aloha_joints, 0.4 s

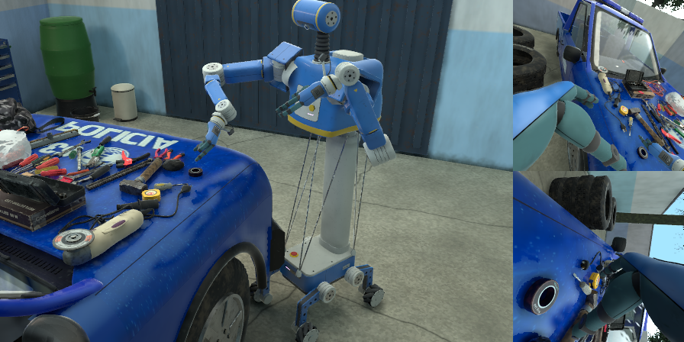R joints 73 52 -79 110 22 -53 21, 655 -64 116, 68 -31 -66, 45 89 4, 67, tips 15 -8 124, 15 104 124, 6 44 75. L joints 28 58 31 122 82 -96 85, 490 302 392, 27 -82 -51, -89 -41 19, 96, tips 15 12 123, 21 -106 124, 4 -106 125. Torso joints 707. Base. Camera 1501 1517 924, -52 -72 -45, -81 59 -1
[0.480, 1.007, 0.538, 2.123, 1.436, -1.667, 1.485, 1.00, 0.015, 0.012, 0.123, 0.021, -0.106, 0.124, 0.004, -0.106, 0.125, 1.272, 0.904, -1.379, 1.911, 0.381, -0.921, 0.358, 0.70, 0.015, -0.008, 0.124, 0.015, 0.104, 0.124, 0.006, 0.044, 0.075, 0.707, 0.000, 0.000, 0.000]

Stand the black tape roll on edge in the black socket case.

[0.481, 1.007, 0.537, 2.123, 1.436, -1.667, 1.486, 1.00, 0.015, 0.012, 0.123, 0.021, -0.106, 0.124, 0.004, -0.106, 0.125, 1.252, 0.905, -1.382, 1.907, 0.358, -0.910, 0.364, 0.58, 0.015, -0.001, 0.124, 0.015, 0.093, 0.126, 0.006, 0.044, 0.075, 0.707, 0.000, 0.000, 0.000]
